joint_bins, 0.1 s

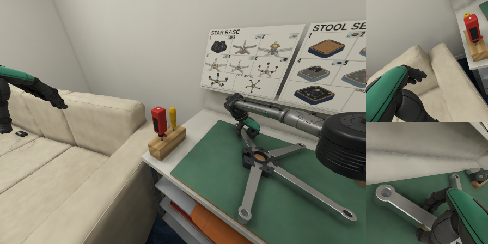R joints 105 23 -107 48 68 -95 116, 678 -315 35, 2 -1 -100, -1 -100 1, 35, tips 15 21 124, 24 72 125, 6 72 125, -10 42 56, -22 41 51. L joints 133 88 -86 113 96 -86 16, 458 363 285, 0 -1 -100, -98 20 0, 96, tips 15 12 123, 21 -106 124, 4 -106 125, -13 -107 122, -28 -104 102. Torso joints 171. Base. Head 0 20. Camera 192 0 434, 84 0 -54, 0 -100 0

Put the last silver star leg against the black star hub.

128 128 128 128 128 128 128 116 128 128 128 128 128 128 128 128 128 128 128 129 128 127 129 128 128 128 128 128 128 128 255 128 128 128 128 128 128 128 128 128 128 128 128 128 128 128 128 128 128 128 128 128
